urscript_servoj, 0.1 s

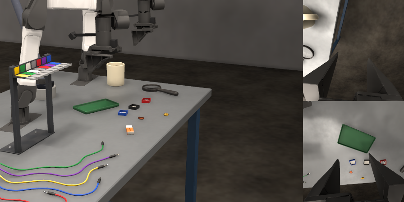R joints 42 10 84 85 89 42, 254 -85 162, 1 2 -100, 1 100 2, 75. L joints -34 2 92 82 90 -32, 259 465 163, 5 4 -100, -4 100 3, 75. Camera 935 -1809 616, -24 92 -30, 97 26 1
servoj([0.7272, 0.1802, 1.4639, 1.4788, 1.5598, 0.7344]) # right
rq_move(0) # right
servoj([-0.6021, 0.0386, 1.6107, 1.4296, 1.5715, -0.5651]) # left
rq_move(0) # left

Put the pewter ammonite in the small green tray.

rq_move(7) # right
